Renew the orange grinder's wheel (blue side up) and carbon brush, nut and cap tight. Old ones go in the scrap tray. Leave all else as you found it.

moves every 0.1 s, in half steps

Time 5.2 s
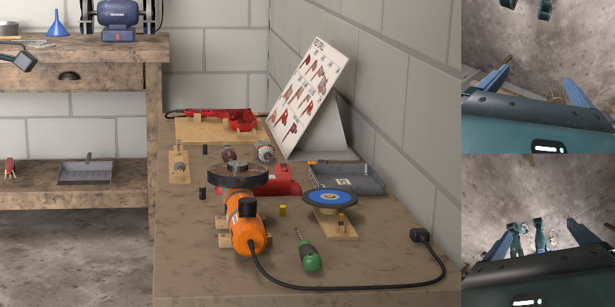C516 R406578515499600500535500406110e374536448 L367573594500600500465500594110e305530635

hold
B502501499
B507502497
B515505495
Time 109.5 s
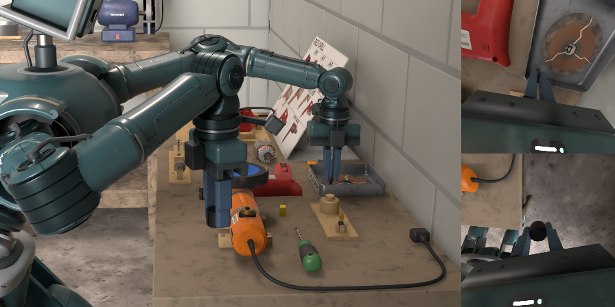C516 R494601517500600500539500408030e447571463 L557632658500600500600500508006e488567688

hold
L500500500500500500512
hold
hold
hold
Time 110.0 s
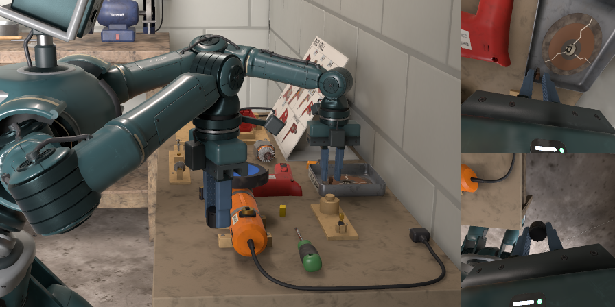C516 R494601517500600500539500408030e447571463 L557632658500600500600500508018e488567688

L499488497500500500506
L499468497
L498456480
L497456454
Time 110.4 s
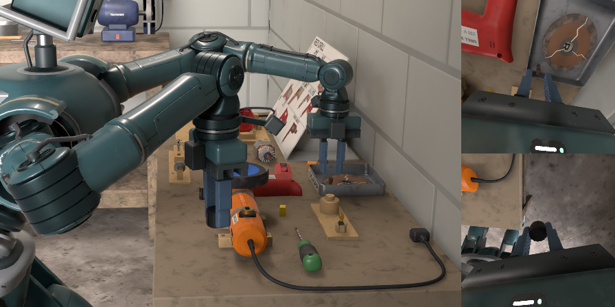C516 R494601517500600500539500408030e447571463 L557627657500600500600500508024e488565688

L497466423e514478462
L495482404e518482450
L494492394e523490443
L496496390e522494436
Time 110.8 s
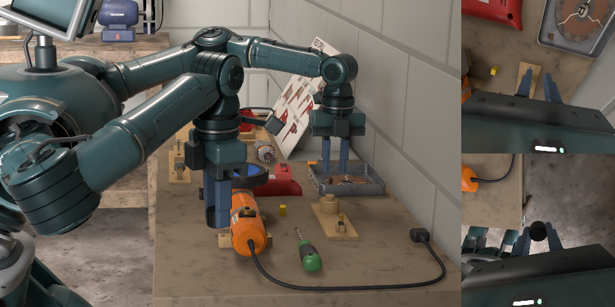C516 R494601517500600500539500408030e447571463 L556622637500600500600500508024e492561677

L495496392e522498434
L494496394e519500430
L494498394e515500425
L495500396e512504423
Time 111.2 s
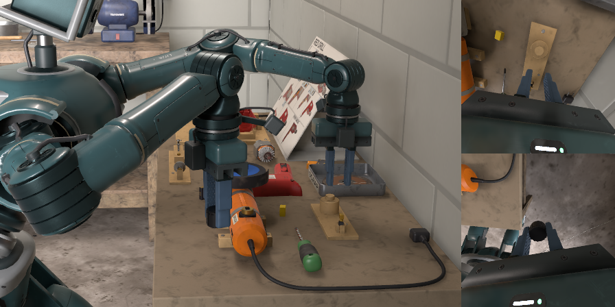C516 R494601517500600500539500408030e448571463 L554621613500600500600500508024e496561661

L496506414e508508432
L500512439
L500512465
L499508486
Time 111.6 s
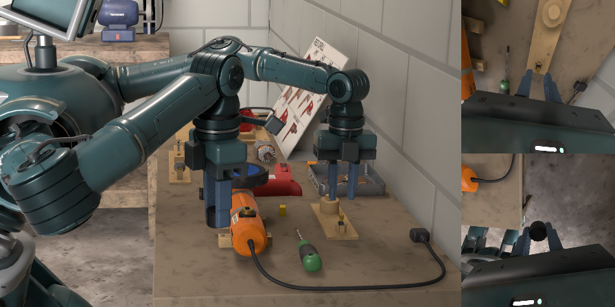C516 R494601517500600500539500408030e448571463 L553623598500600500600500508024e498563649

L501502498498500499500
hold
hold
hold
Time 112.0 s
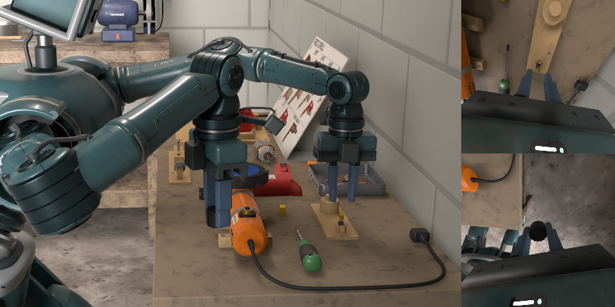C516 R494601517500600500539500408030e447571463 L553623598500600500600500508024e498563649

L501518503
L502536504
L503538502502500501500
L500530500
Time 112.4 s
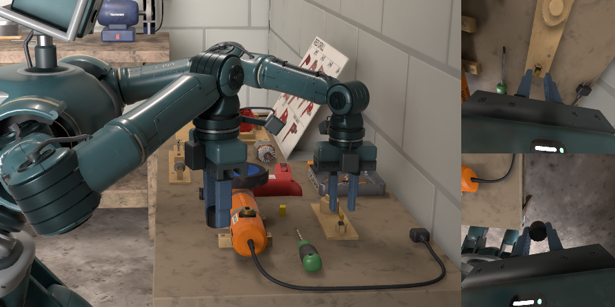C516 R494601517500600500539500408030e447571463 L554629599500600500600500508024e498566650

L500516500
hold
L500500500
L500500500500500500476
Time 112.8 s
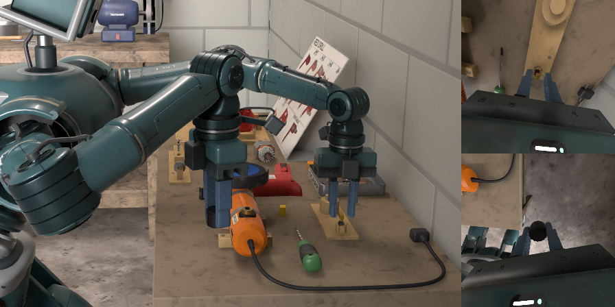C516 R494601517500600500539500408030e447571463 L554631599500600500600500508024e499568649

hold
hold
hold
hold
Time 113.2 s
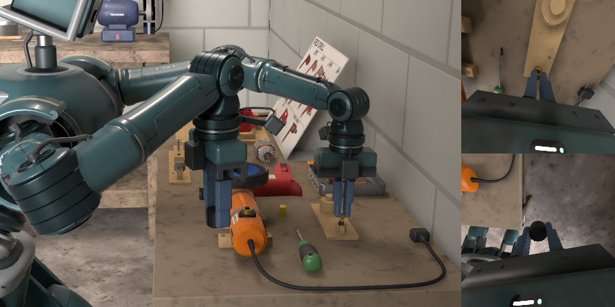C516 R494601517500600500539500408030e447571463 L554631599500600500600500508007e499568649

hold
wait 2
L501488498
L498472499
L497450498
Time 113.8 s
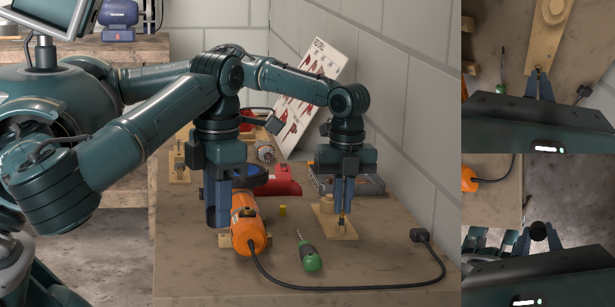C516 R494601517500600500539500408030e447571463 L554628598500600500600500508006e498566649

L495434497e490464497
L487428494e488458497
L477430491e487460502
L467438485e487464506
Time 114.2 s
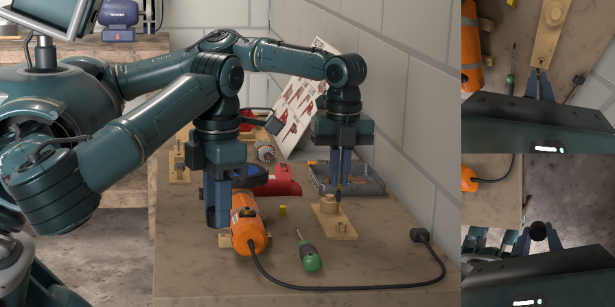C516 R494601517500600500539500408030e447571463 L551613597500600500600500508006e496558649

L460448481e488468509
L447458475e486466512
L436466471e485466514
L425476466e485468514
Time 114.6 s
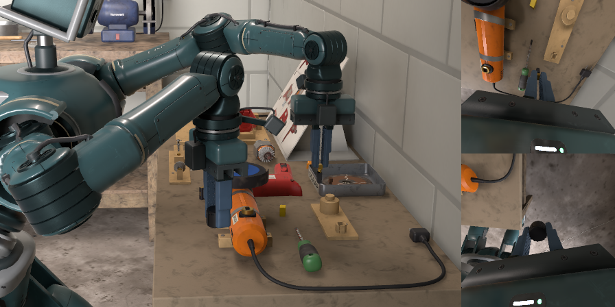C516 R494601517500600500539500408030e448571463 L540603592500600500600500508006e493550652

L420484463e485470510
L413490459e485474505
L413494459e487476499
L418498462e488480493
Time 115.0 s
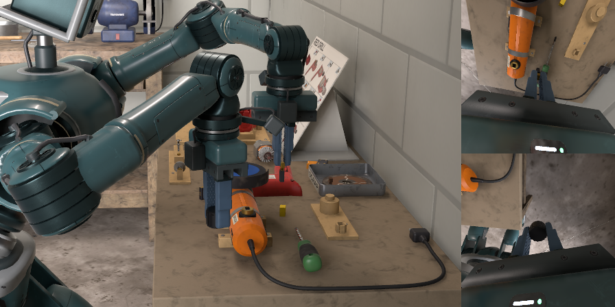C516 R494601517500600500539500408030e447571463 L521601584500600500600500508006e490544653

L423502465e490482489
L444510473
L465514484
L484512492
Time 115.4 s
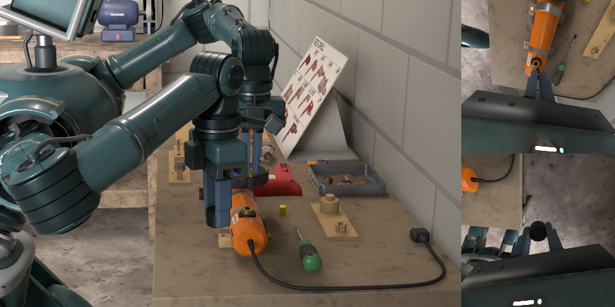C516 R494601517500600500539500408030e447571463 L508602578500600500600500508006e489542651

hold
hold
hold
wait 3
L502518501
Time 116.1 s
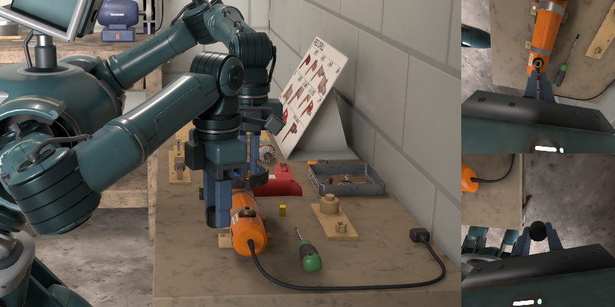C516 R494601517500600500539500408030e447571463 L507603578499600500600501508006e489542651

L502534501
L502540501501500498500
L502536501
L499530502
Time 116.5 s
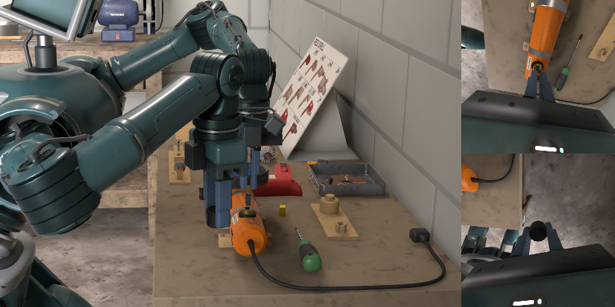C516 R494601517500600500539500408030e447571463 L508611578500600500600500508006e491545651

L500526500e503504499
L502524501
L502522501
L502522501
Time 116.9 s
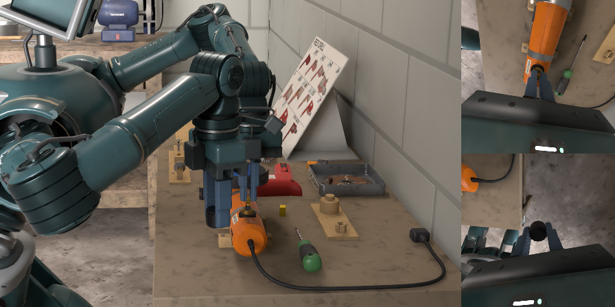C516 R494601517500600500539500408030e447571463 L508616578500600500600500508006e492547651

L502518501
L503512499
hold
hold
L503506499500500500516
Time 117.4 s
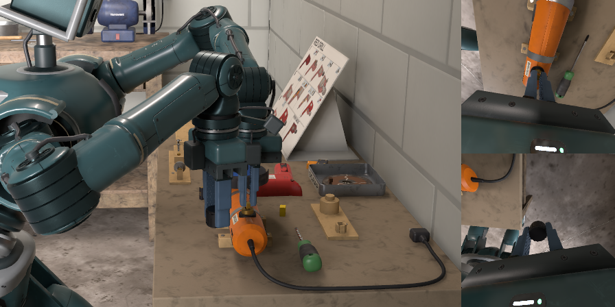C516 R494601517500600500539500408030e447571463 L507618578500600500600500508006e492548651

hold
hold
hold
L498496499
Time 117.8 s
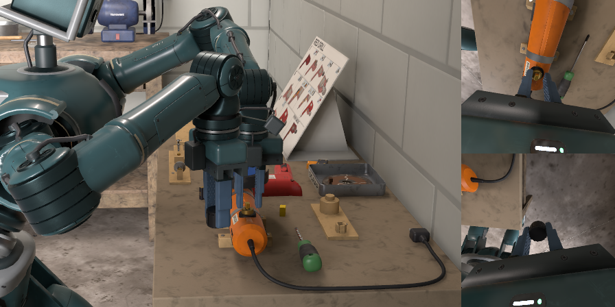C516 R494601517500600500539500408030e447571463 L508619578500600500600500508022e492548651

L500480500
R501500503 L498460503500500500540
R505500519500496500500 L498444515500500500540e482472517
R508500540500492500500 L497438531500500500540
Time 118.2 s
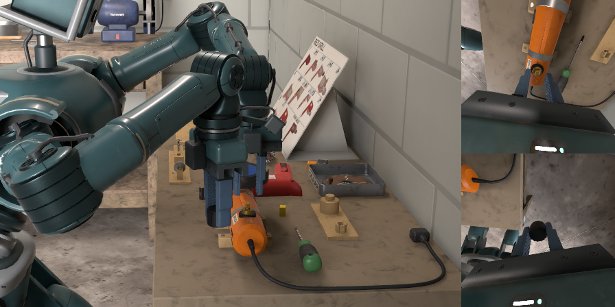C516 R494601519500600500540500409030e449570463 L508611579500600500600500508034e490545652

R513498567500486500500e552470529 L495446551500500500540
R517498588500482500500e567462540 L494462569500500500540
R520500599500480500500e577468551 L493478585500500500540
R522502600500478500500e578472561 L492488598500500500540
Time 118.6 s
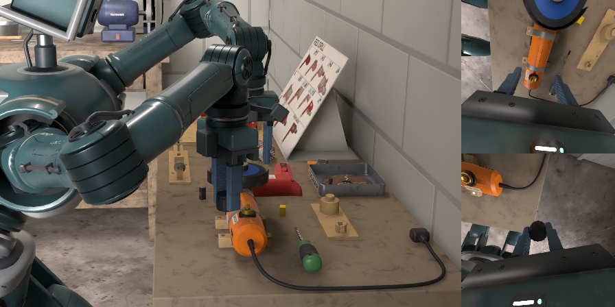C516 R498601537500600500552500414030e463564472 L507602594500600500600500508070e486541667

R522500600500478500500e573472568 L492496605500500500540
R521500601501478498500e569474572 L492500605
R521502601501478498500e564480576 L492500603
R520504599500478500500e559484580 L492500603
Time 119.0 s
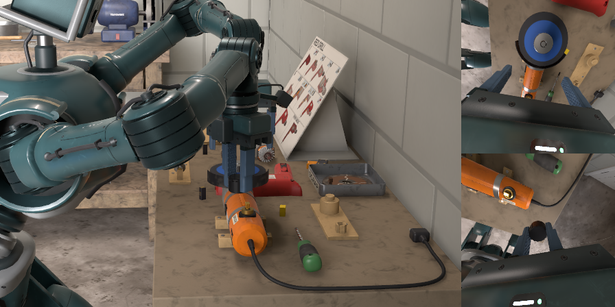C516 R503602559500600500565500424030e479558488 L505601617501600499600499508106e478543688

R518510593500478500500e551492578 L492502598
R519518584501480498500e543498573 L493500589
R513524559503486499500 L496500565
R507524535502490501500 L496500545
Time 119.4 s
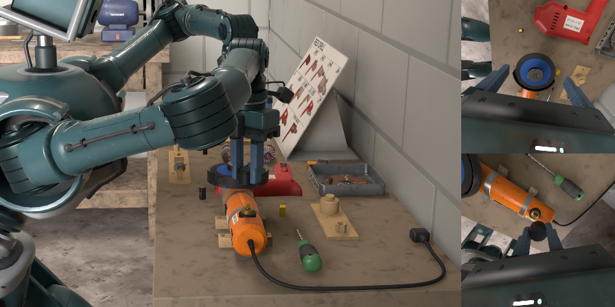C516 R506605577500600500576500435030e489557504 L504601636501600499600499508110e468549703

R503516514 L498500520
R501506503 L499500506
L500500500
hold
hold
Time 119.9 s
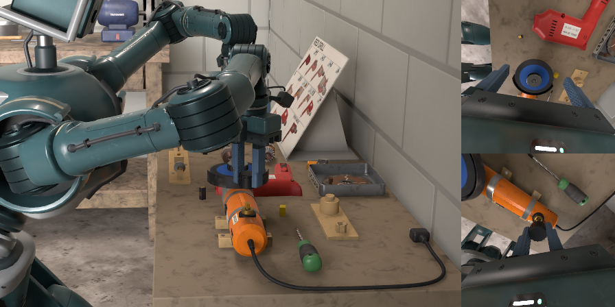C516 R507607579500600500577501436030e490558505 L504601639501600500600499508110e467550705

R500520500
R499540497
R499544497498498499500
R500538500
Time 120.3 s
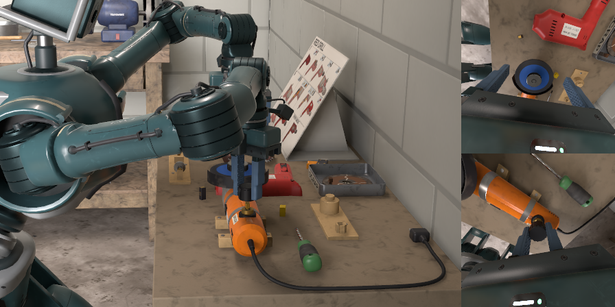C516 R507614578500600500577500437030e491562505 L504601639501600500600499508110e467550705

R500530500
R500524500501500498500
R500512500
hold
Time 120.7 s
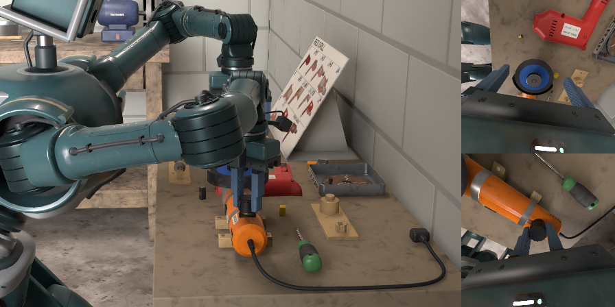C516 R507619579500600500577500437030e491564504 L504601639501600500600499508110e467550705

hold
R501504498500544500500
R501504498500588500500e496484500
R501504498502604501500
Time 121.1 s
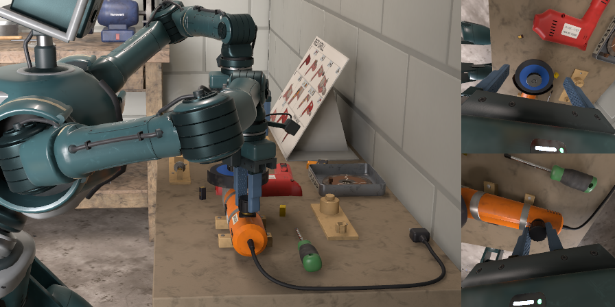C516 R507619579500600500545500411030e491562505 L504601639501600500600499508110e467550705

R501504498503606499500
R501504498503606499500e495482501
R501504498503606499500
R501504498503604499500
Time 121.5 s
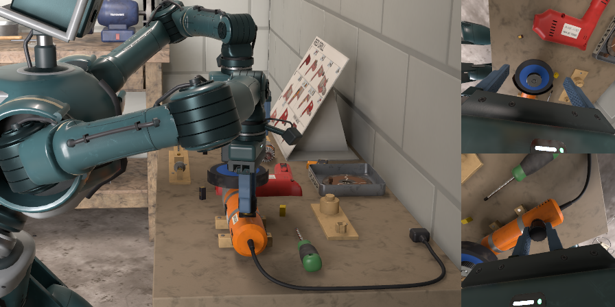C516 R507619579500600499468499405030e490559505 L504601639501600500600499508110e467550705

R501504498503606499500
R501504498503606499500e491480499
R501504498504606498500
R501504498504606498500
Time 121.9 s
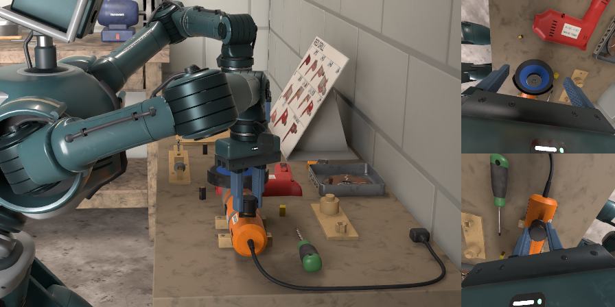C516 R507619579500600499410499456030e489555506 L504601639501600500600499508110e467550705

R501504498504608498500
R501504498504606498500e490476501
R499504497503606499500
R499504497501606498500
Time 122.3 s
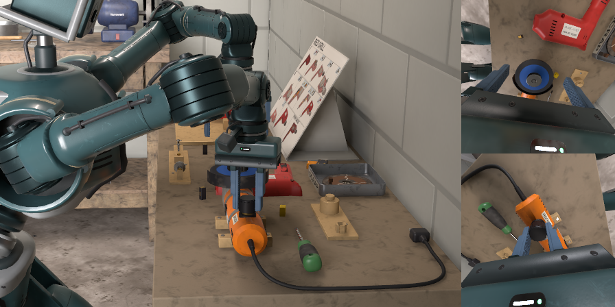C516 R507619579500600500403500525030e487550507 L504601639501600500600499508110e467550705

R499504497501604498500
R499504497501606498500e487472506
R499504497501606498500
R499504497501606498500
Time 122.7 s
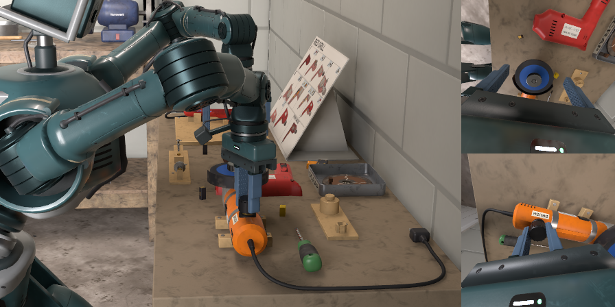C516 R507619579500600500458500591030e485545509 L504601639501600500600499508110e467550705

R499504497501608498500
R499504497501606498500e486468512
R499504497501604498500
R499502497501606498500
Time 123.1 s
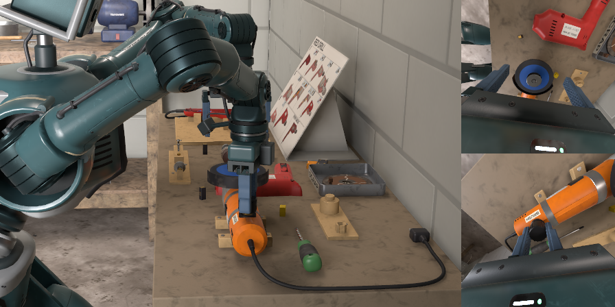C516 R507619579500600499536501593030e483539512 L504601639501600500600499508110e467550705

R499502497503606499500
R498502499503606499500e479468520
R498502499501606498500
R498502499501604498500
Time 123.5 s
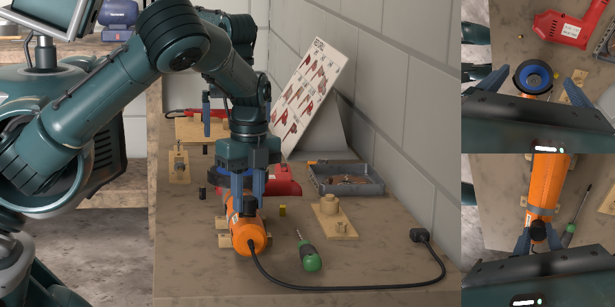C516 R507619579499600499592501540030e479533516 L504601639501600500600499508110e467550705

R499502497502598497500
R501502498502562497500
R501502498501522498500
hold
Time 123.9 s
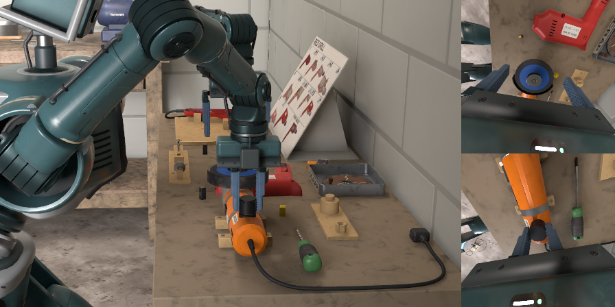C516 R507619579499600499600501504030e476529519 L504601639501600500600499508110e467550705

R501502498501502498500
hold
R501502498501500498516
R501502498501498498500
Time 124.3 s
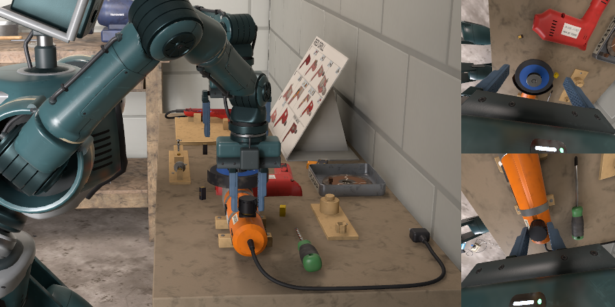C516 R507620578500600500600500504041e476529519 L504601639501600500600499508110e467550705

R500500500501490498500
R499498502500452500500
R500500500498412499500
R500500500498394499500
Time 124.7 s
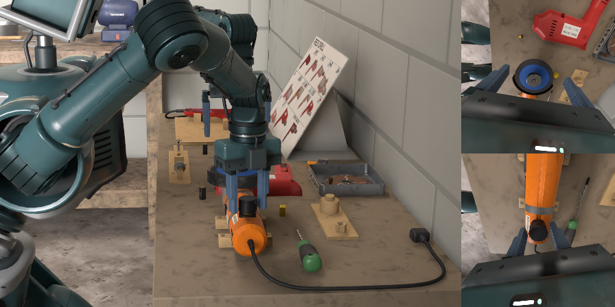C516 R507619578500600500592500539046e478532516 L504601639501600500600499508110e467550705

R500500500500392500500
R500500500500392500500
R500500500498392499500
R500500500498392499500e513524489
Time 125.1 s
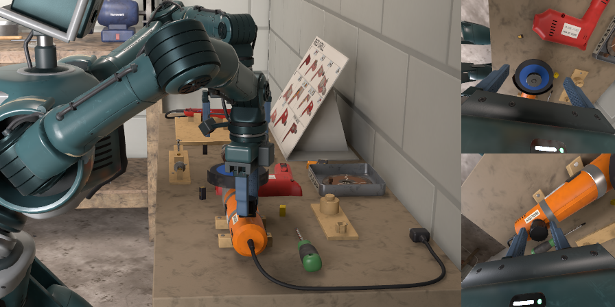C516 R507619578501600500524500597046e482539511 L504601639501600500600499508110e467550705

R500500500497390501500
R500500500497390501500
R500500500500390500500
R500500500500392500500
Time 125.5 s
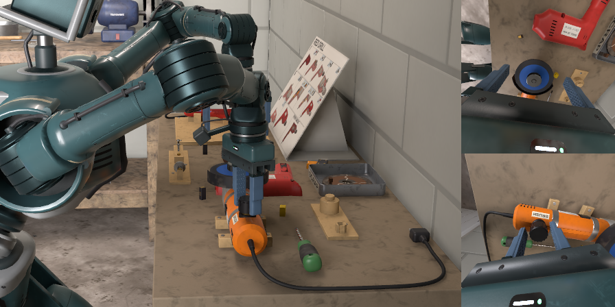C516 R507619578500600500453500589046e485545508 L504601639501600500600499508110e467550705

R500500500498390499500e509522494
R500500500498392499500
R499500502497392501500
R500500500497390501500
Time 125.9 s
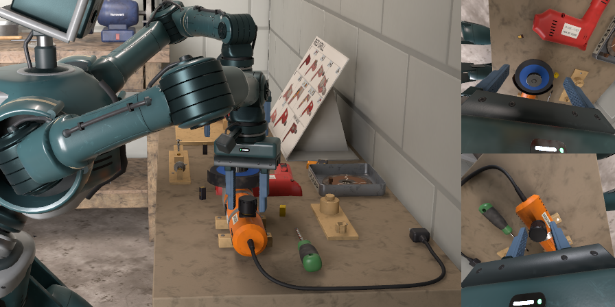C516 R507619578500600500401501515046e487551507 L504601639501600500600499508110e467550705

R500500500500390500500e508520495
R500500500500392500500
R500500500497392501500
R500500500497392501500
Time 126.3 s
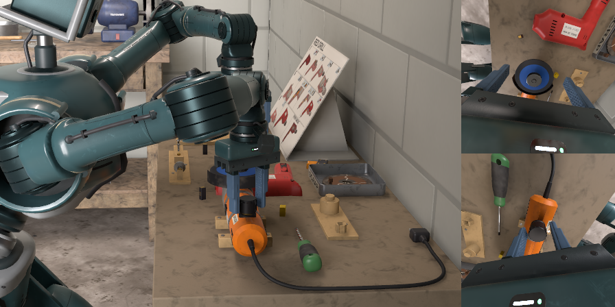C516 R507619578500600500423500437046e489556505 L504601639501600500600499508110e467550705

R500500500498390499500e504514498
R500500500500392500500
R500500500499398502460
R500500500497436501460
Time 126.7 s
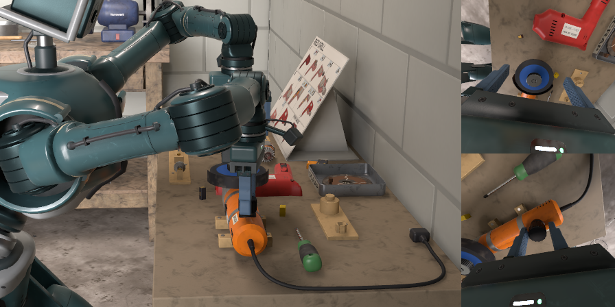C516 R507619578500600500488500401037e490560505 L504601639501600500600499508110e467550705

R500500500500484500460
R500500500500540500466
R499500497500586500500e495480501
R499500497503608499500
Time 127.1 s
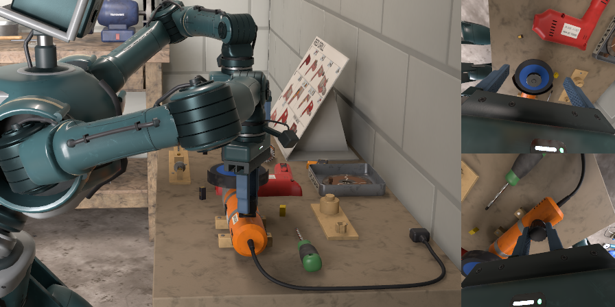C516 R507619579500600500452500412030e490558505 L504601639501600500600499508110e467550705

R499500497503612499500
R499500497503612499500e491476504
R500500500503612499500
R501500498501614498500
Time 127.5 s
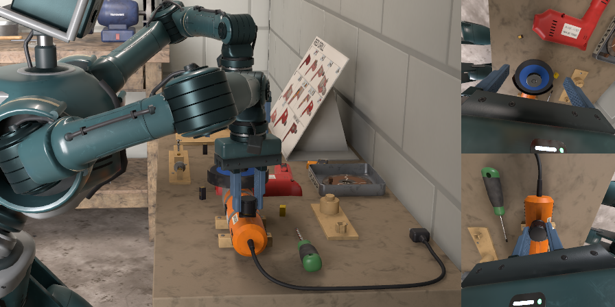C516 R507619579500600500402500478030e488554506 L504601639501600500600499508110e467550705

R501500498501612498500
R501500498503610499500e489474503
R501500498503610499500
R501500498501610498500
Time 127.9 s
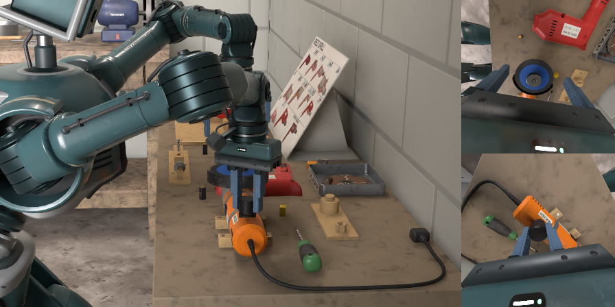C516 R507619579500600500418500558030e487549507 L504601639501600500600499508110e467550705

R501500498501612498500
R501500498501612498500e487470511
R501500498501612498500
R501500498503610499500
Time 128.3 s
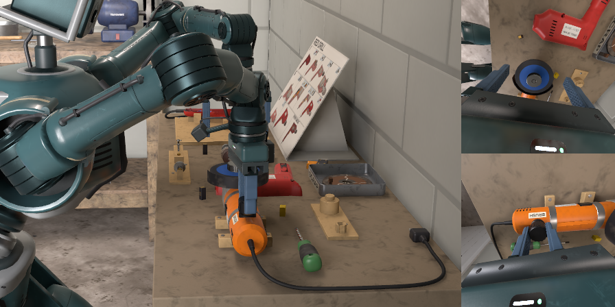C516 R507619579500600500489500599030e484543510 L504601639501600500600499508110e467550705

R501500498503608499500e483468513
R501500498503610499500
R501500498503612499500
R501500498503610499500
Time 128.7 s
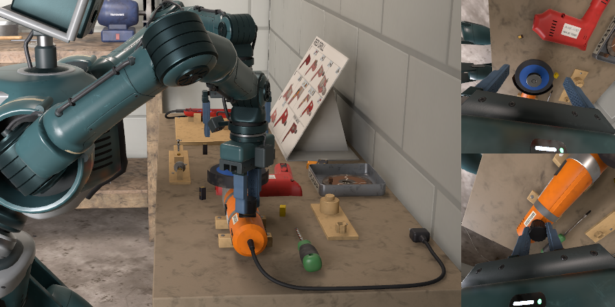C516 R507619579500600500566500575030e481537513 L504601639501600500600499508110e467550705

R501500498503612499500
R499498497501610498500
R499498497501602498500e476464528
R499498497501564498500
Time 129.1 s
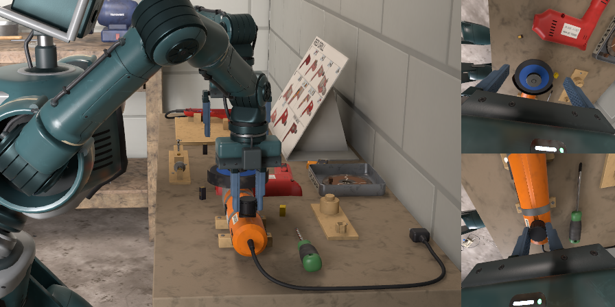C516 R507619579500600500600500508030e477530518 L504601639501600500600499508110e467550705

hold
hold
hold
R499498497501498498515
R499498497499490497500
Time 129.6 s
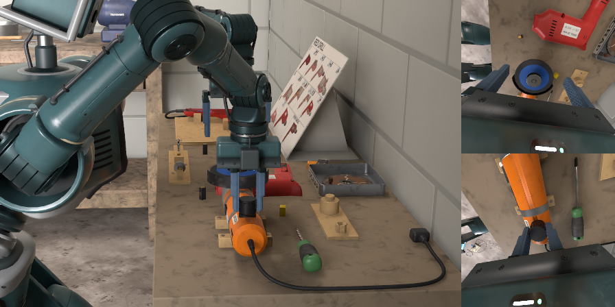C516 R507619579500600500600500504033e477529519 L504601639501600500600499508110e467550705

R501498498499450497500
R502500501498410499500
R500502500497394501500
R500502500500392500500
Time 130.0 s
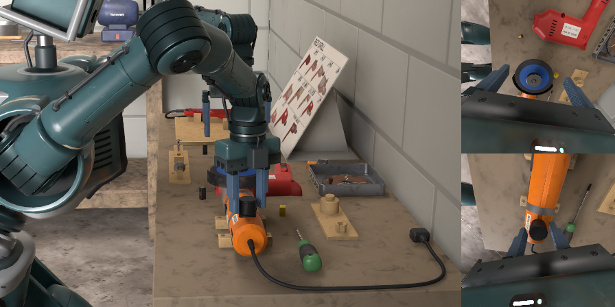C516 R507619578500600499582500557045e479534515 L504601639501600500600499508110e467550705

R500500500500392500500
R500500500498392499500
R500500500498390499500e514526488
R500502500497392501500
